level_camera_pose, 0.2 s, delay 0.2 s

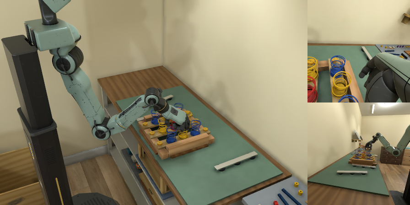R 120 942 1285, 4 95 30, 97 4 -26, 55, tips 20 6 147, 21 108 149, 7 53 106, -13 46 90. Camera 1112, 0 52 85, 100 1 0
R530735571504595530597504474055t500500500i500500500m500500500r500500500

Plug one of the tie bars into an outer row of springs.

R530735571504595530597504474115t499480501i506517500m498572543r497578557
